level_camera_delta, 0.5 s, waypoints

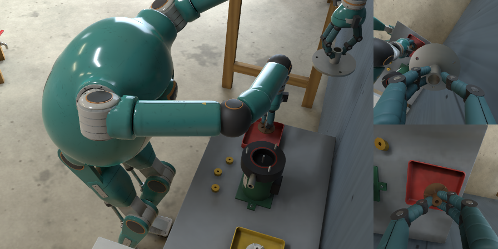R 277 1022 975, 0 100 -1, 9 1 100, 5, tips 0 -12 145, 12 11 147, -12 9 146. L 432 728 975, 0 100 0, 98 0 18, 18, tips 0 17 145, 12 -17 146, -12 -20 146. Base. Camera 1098, 1 73 69, 100 -1 0

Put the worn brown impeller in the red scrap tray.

R500514500500500500495t500520490i500482491m500485492 L499497500500500500485t500474487i500521491m500526488 B500500500
